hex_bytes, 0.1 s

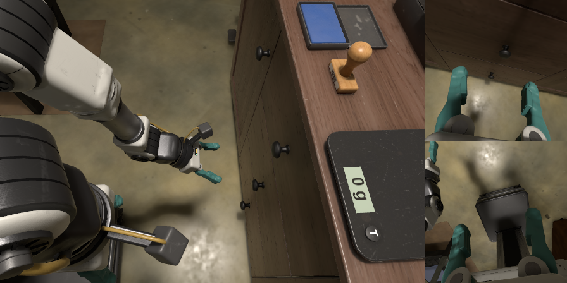R -109 342 42, 0 100 0, 6 0 -100, 72. L 31 616 250, 78 63 4, 5 0 -100, 71. Camera 1149, 4 89 45, 100 -4 0

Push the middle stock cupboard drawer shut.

8008008008008008000008008008007F77FF800000
